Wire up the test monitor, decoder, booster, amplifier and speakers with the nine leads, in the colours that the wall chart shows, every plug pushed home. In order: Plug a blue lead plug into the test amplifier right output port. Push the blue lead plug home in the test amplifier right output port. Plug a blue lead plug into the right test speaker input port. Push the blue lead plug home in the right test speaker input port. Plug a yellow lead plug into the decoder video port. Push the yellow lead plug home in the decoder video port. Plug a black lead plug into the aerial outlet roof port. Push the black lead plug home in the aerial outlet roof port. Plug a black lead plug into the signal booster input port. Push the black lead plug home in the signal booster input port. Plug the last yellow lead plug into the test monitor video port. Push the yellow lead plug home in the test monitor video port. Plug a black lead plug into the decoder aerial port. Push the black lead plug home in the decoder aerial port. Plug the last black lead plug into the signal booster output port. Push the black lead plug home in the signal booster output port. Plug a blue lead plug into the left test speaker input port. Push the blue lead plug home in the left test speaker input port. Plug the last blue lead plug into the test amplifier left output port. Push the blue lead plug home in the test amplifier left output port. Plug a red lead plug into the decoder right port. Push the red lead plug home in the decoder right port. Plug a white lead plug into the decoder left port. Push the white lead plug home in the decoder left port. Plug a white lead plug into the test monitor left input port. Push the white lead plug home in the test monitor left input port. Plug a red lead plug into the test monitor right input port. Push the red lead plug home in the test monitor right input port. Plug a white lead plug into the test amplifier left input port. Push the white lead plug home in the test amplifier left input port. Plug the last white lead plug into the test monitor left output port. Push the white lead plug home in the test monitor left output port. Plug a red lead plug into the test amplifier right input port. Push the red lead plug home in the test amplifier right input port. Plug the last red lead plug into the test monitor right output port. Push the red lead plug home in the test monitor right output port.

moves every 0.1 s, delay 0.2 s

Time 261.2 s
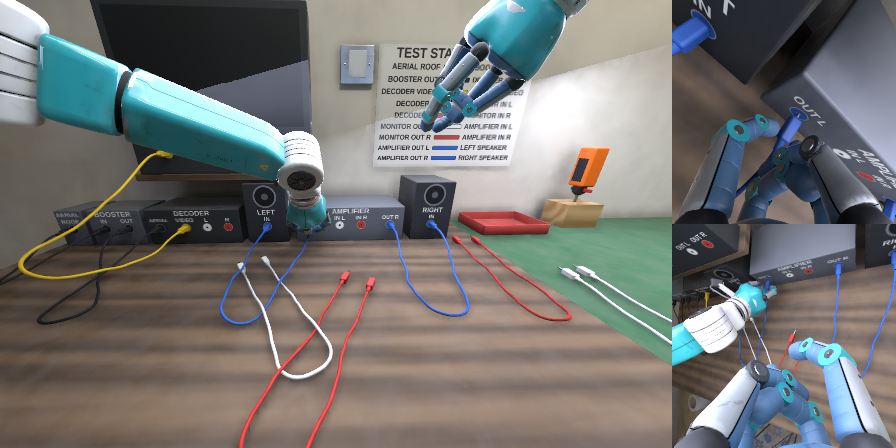C520 R537493329455575549551566445000t500517596i515500623m500484569r485500623e626453272 L488548371497576565497435576000t500483596i515500623m500517568r485500623e434483296 E500520

hold
hold
hold
Li485500494r515500494
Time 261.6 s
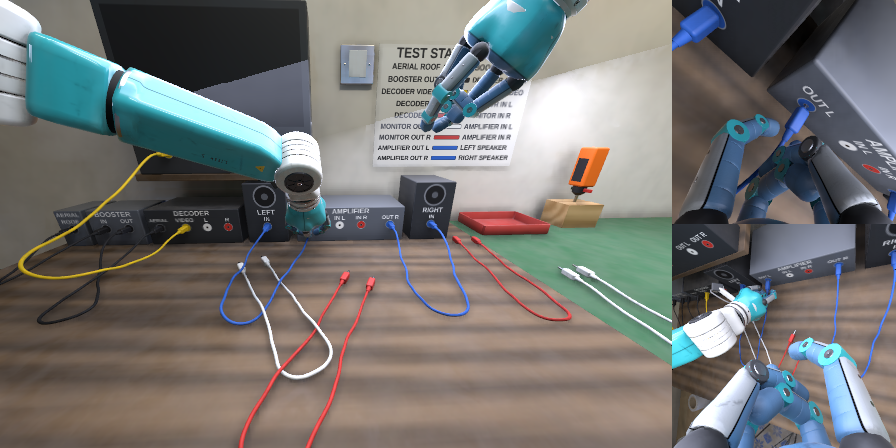C520 R537493329455575549551566445000t500517597i515500623m500483569r485500623e626453272 L489549369497576565496435576000t500483596i515500623m500516569r485500623e434484296 E500520

Li483500491r518500491
Li483500490r517500490
Li483500488r517500488
hold
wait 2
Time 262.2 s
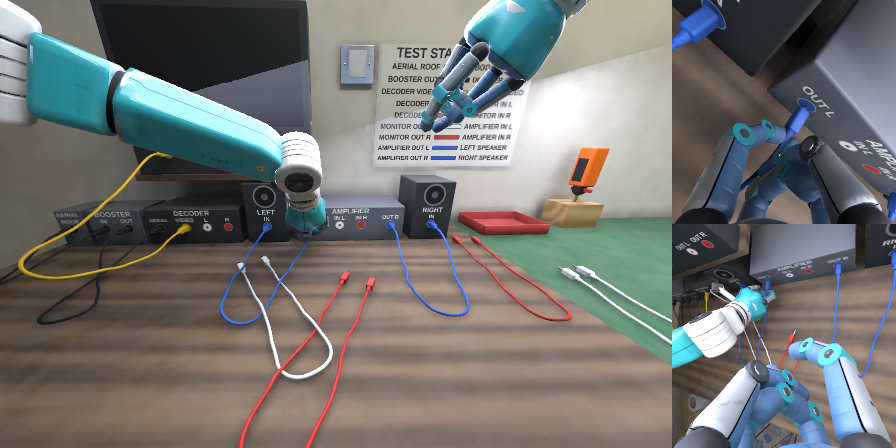C520 R537493329455575549551566445000t500517597i515500623m500483569r485500623e626453272 L489549369497576565496435576000t500483596i507500620m500516569r493500620e434484296 E500520

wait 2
L499499501
L499500504
L498499506
L498498508
L496498510
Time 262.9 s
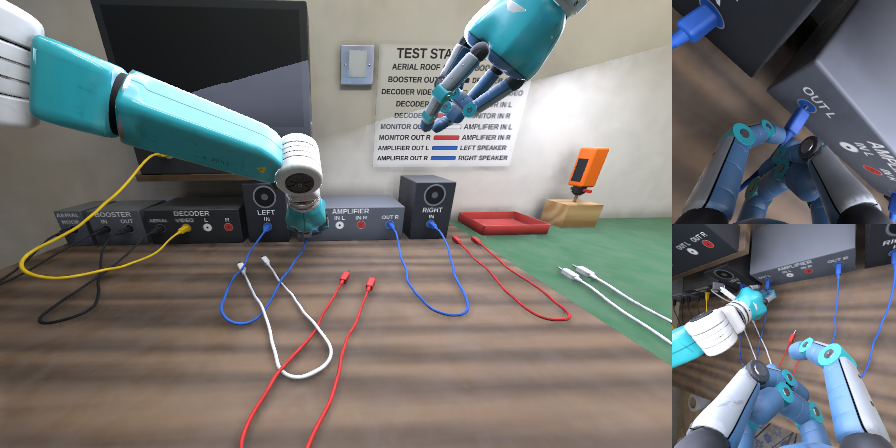C519 R537493329455575549551566445000t500517596i515500623m500484569r485500623e626453272 L489549370497577564497436577000t500483596i507500619m500516569r493500620e435484297 E500520

L495498512
L495497514
L496497513
hold
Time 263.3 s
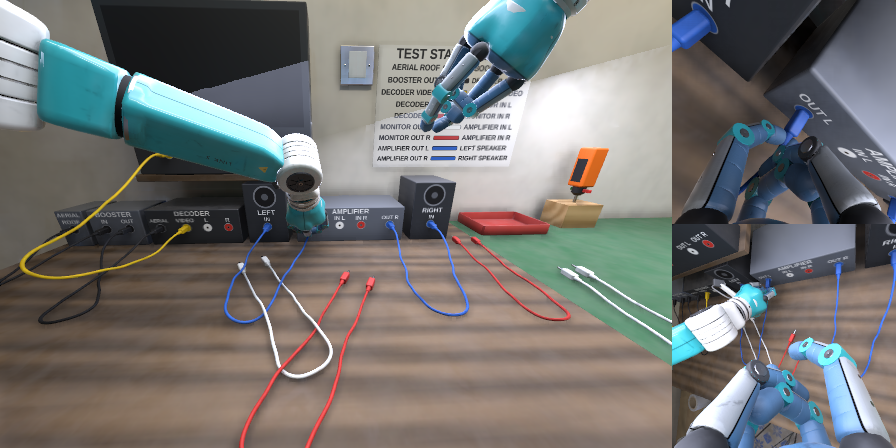C519 R537493329455575549551566445000t500517596i515500623m500484569r485500623e626453272 L489550372498577564497436577000t500483596i507500619m500516569r493500619e436485297 E500520

hold
L497498507
L499498501
L499499500
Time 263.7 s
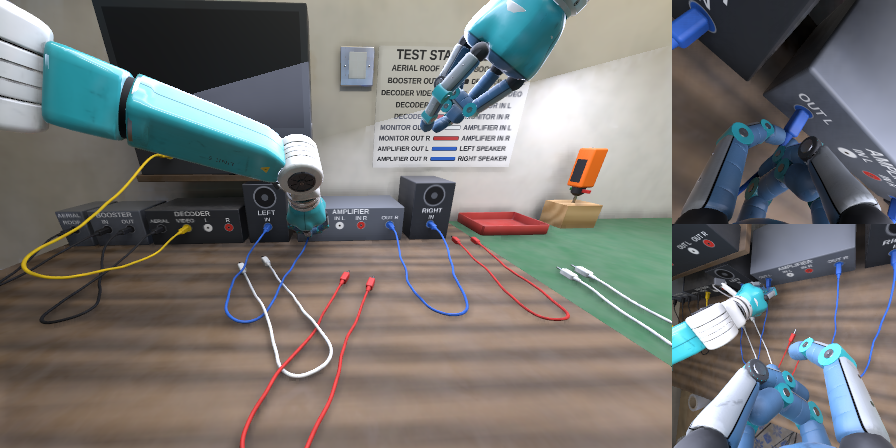C519 R537493329455575549551566445000t500517597i515500623m500483569r485500623e626453272 L489550372498577564497436577000t500483596i507500619m500516569r493500619e436485297 E500520

L499499500
hold
hold
Li498500498r501500498
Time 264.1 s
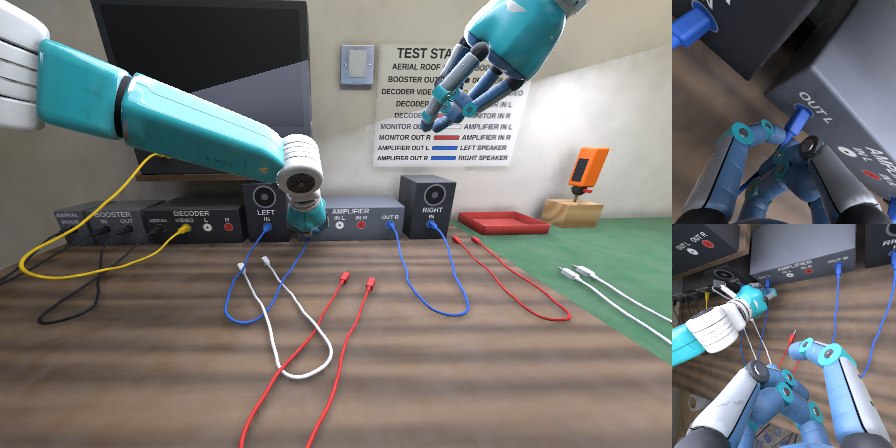C520 R537493329455575549551566445000t500517596i515500623m500484569r485500623e626453272 L489550371497576565497435576000t500483596i507500619m500516569r493500619e435485296 E500520

Li509500499r491500499
hold
Li509500499r491500499
Li506500503r494500503
Li500500503r499500503
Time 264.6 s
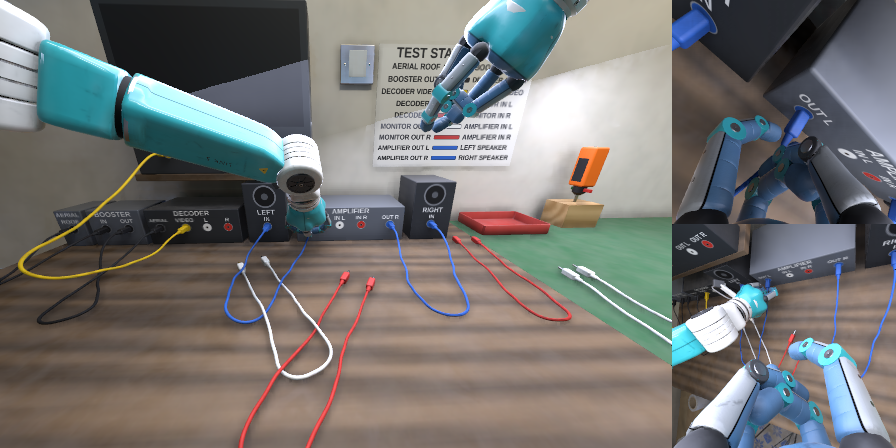C520 R537493329455575549551566445000t500517597i515500623m500483569r485500623e626453272 L488550371497576565497435576000t500483596i515500618m500516569r485500618e435485296 E500520

Li497500502r503500502
Li497500502r503500502
Li499500503r501500503
Li500500502
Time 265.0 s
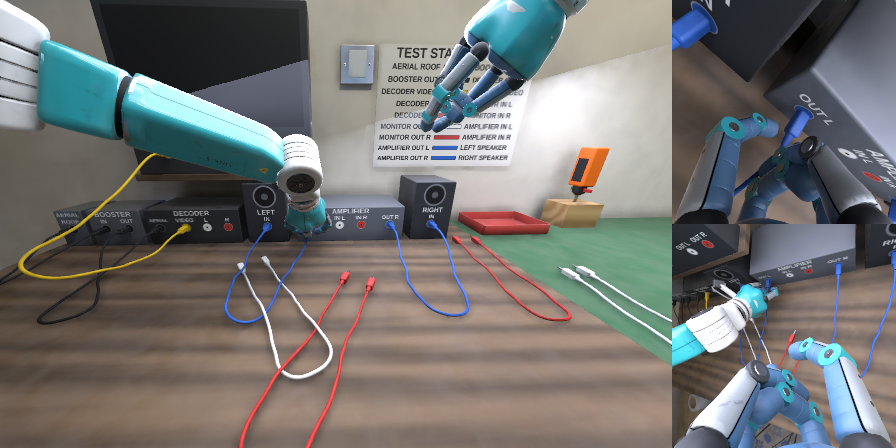C520 R537493329455575549551566445000t500517596i515500623m500484569r485500623e626453272 L488550371497576565496435576000t500483596i515500621m500516569r485500621e435485296 E500520

hold
Lr501500500
L500496497
L501487487500501500500
L503477475500503500500
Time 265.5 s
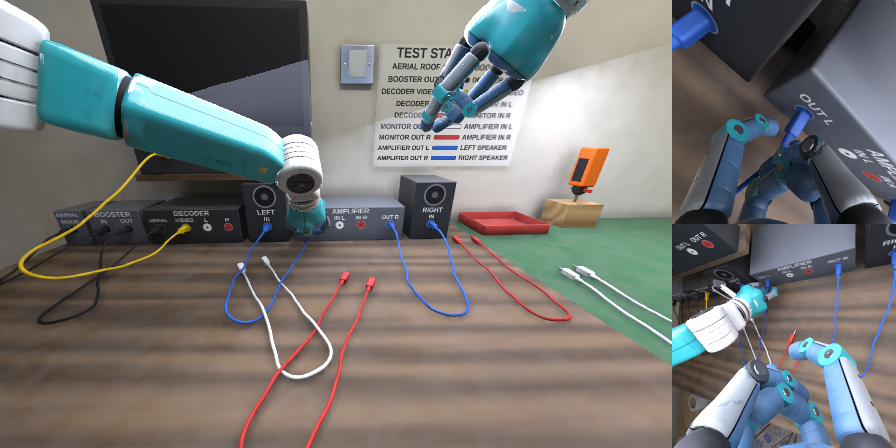C520 R537493329455575549551566445000t500517597i515500623m500483569r485500623e626453272 L488549371497576565496435576000t500483596i516500623m500516569r485500623e435484296 E500520

L510477466500506500500e482479500
L516484461500509500500e488484500
L522493460500511500500e495491500
L524498460500511500500
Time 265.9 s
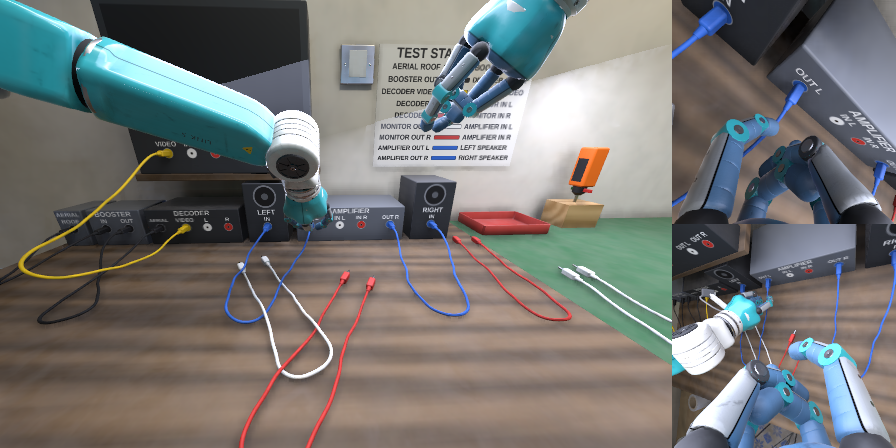C520 R537493329455575549551566445000t500517596i515500623m500484569r485500623e626453272 L492542358503576565503435576000t500483596i516500623m500516569r485500623e429477297 E500520

L525500460500511500500
L526500460499511500500
L526502461499510500500
L526505462500510500500e513502501
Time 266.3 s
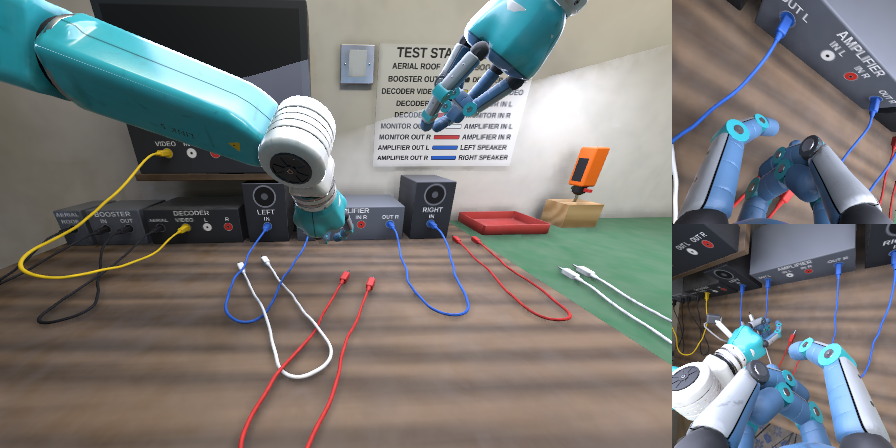C520 R537493329455575549551566445000t500517596i515500623m500484569r485500623e626453272 L503542341513576563515436575000t500483596i516500623m500517568r485500623e429476297 E500520

Re500497499 L522511466500510500500
L518515471500509500500
L513515479500505500500
L510512485500503500500
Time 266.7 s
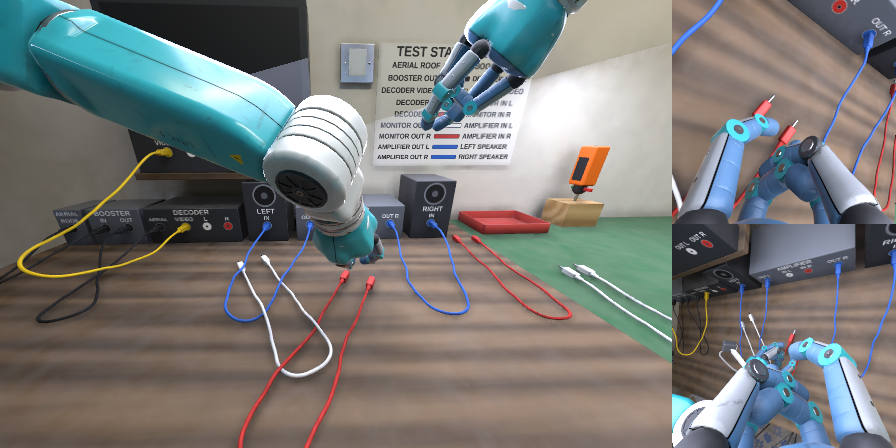C520 R537493329455575549551566445000t500517596i515500623m500483569r485500623e626452271 L513546327522576561526436572000t500483596i516500623m500516569r485500623e435479297 E500520

L506506492
hold
hold
hold
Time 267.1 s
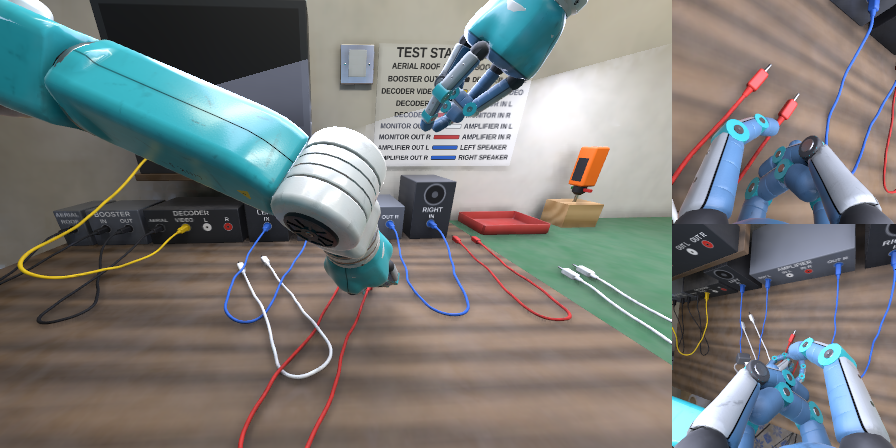C520 R537493329455575549551566445000t500517596i515500623m500484569r485500623e626453271 L516550323523576560528436571000t500483596i516500623m500516569r485500623e437482297 E500520

L504504510
L507509520500499500500
L506511518
L504510511
L502509504
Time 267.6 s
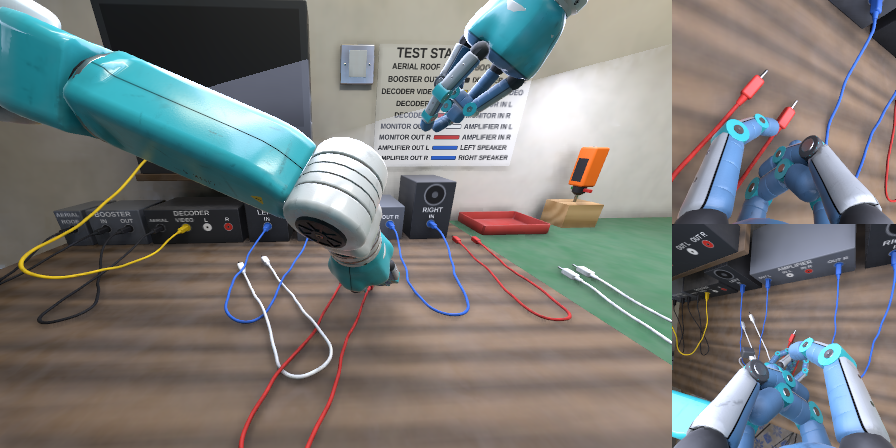C520 R537493329455575549551566445000t500517597i515500623m500483569r485500623e626453271 L518553328523577560527436572000t500483596i516500623m500516569r485500623e439484296 E500520

L501507501
hold
L500500499
hold
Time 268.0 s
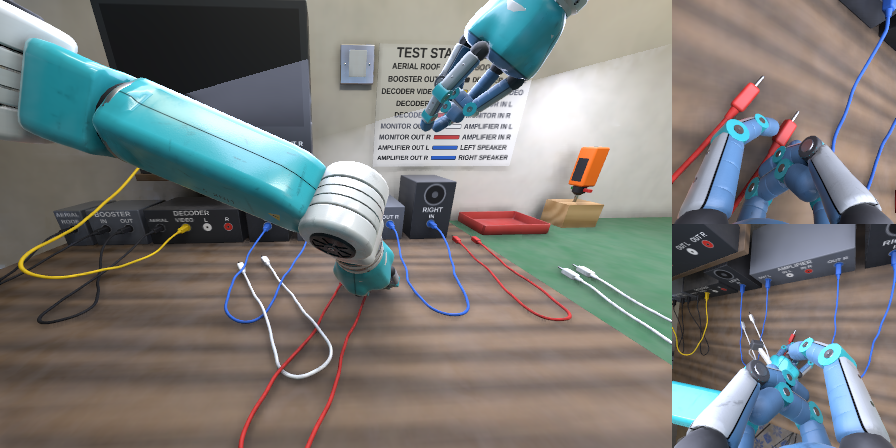C520 R537493329455575549551566445000t500517596i515500623m500484569r485500623e626453271 L518557331523577560527436572000t500483596i516500623m500516569r485500623e441487296 E500520

hold
Li491500500r508500500
Li484500493r517500492
Li483500491r518500490
Li482500489r518500489
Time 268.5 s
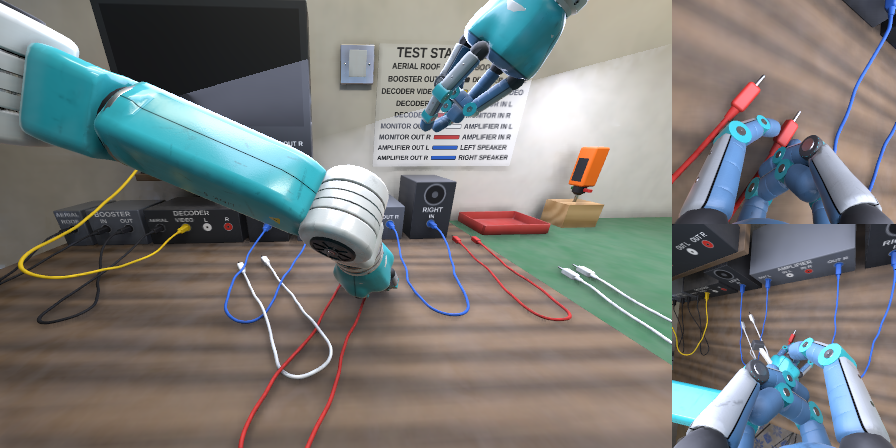C520 R537493329455575549551566445000t500517597i515500623m500483569r485500623e626453271 L518557330523577560527436572000t500483596i511500623m500516569r489500623e440487296 E500520

Li482500489r518500489
hold
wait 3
R519499500 L500484499
R538499501 L500469499
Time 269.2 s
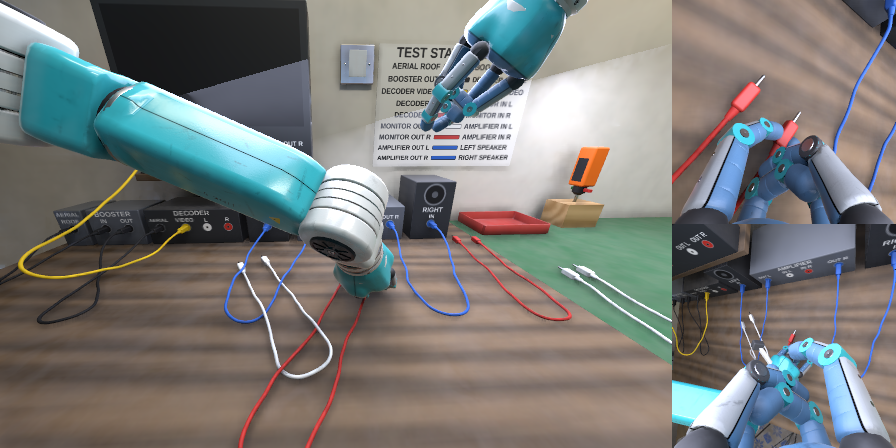C520 R537493329455575549551566445000t500517596i515500623m500484569r485500623e626453271 L518557330523577560527436572000t500483596i510500622m500517568r490500622e440487296 E500520

R547498500 L500457499e495470503
R544498500 L500451499e494465502
R536498501 L497447499500501500500e491466501
R526499501 L496448496500502500500e488467500
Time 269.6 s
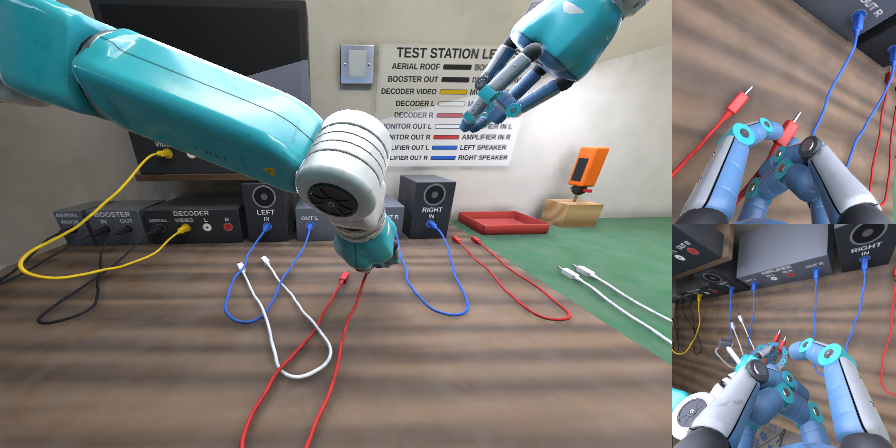C520 R554494329455575549551566445000t500517597i515500623m500483569r485500623e636454260 L518541330523576560527435571000t500483596i510500622m500516569r490500622e438476297 E500520

R515499500 L494448492500503500500e488465497
R505498500500500500500 L492447491
R500500499 L490450489500502500500
L490448489500502500500
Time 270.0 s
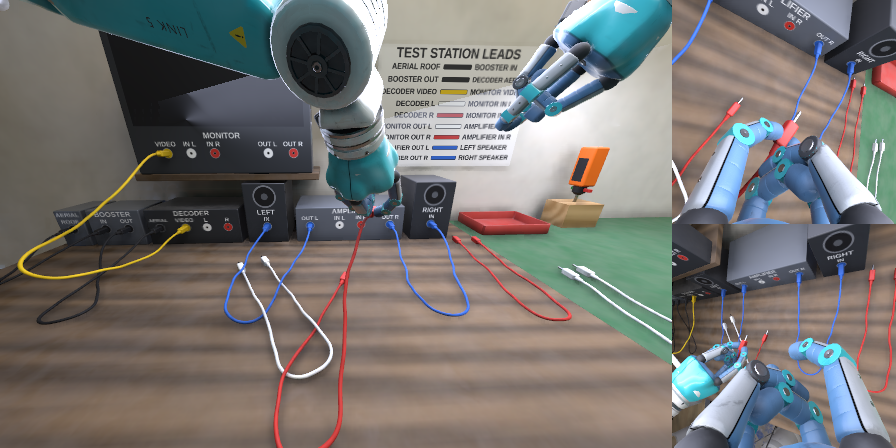C520 R562493330455575549551566445000t500517596i515500623m500484569r485500623e639454255 L516519328525576560529435570000t500483596i510500622m500516569r490500622e433461296 E500520

L490449488500502500500
L490449488500502500500e486468489
L490449489500503501500e486469488
L490449489
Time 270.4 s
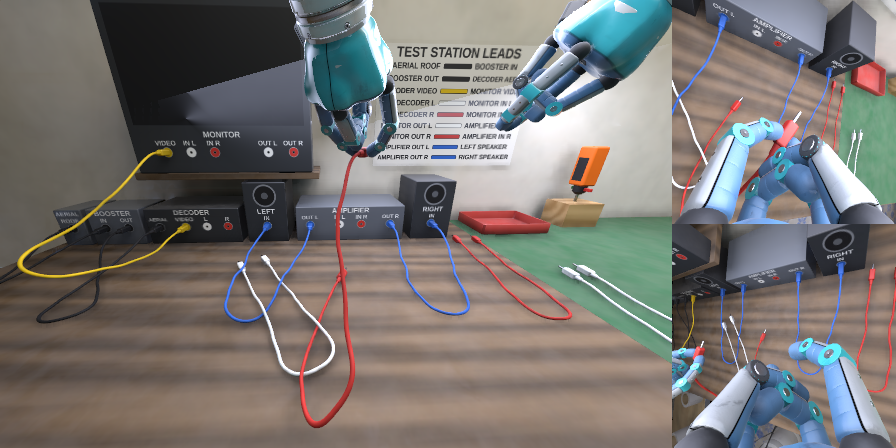C520 R562493330455575549551566445000t500517596i515500623m500483569r485500623e639454255 L512497323527576559531435569000t500483596i510500622m500517568r490500622e426448292 E500520

L490449488499502500500
L491449488499502500500
L490449489500502500500
L490449489500502500500
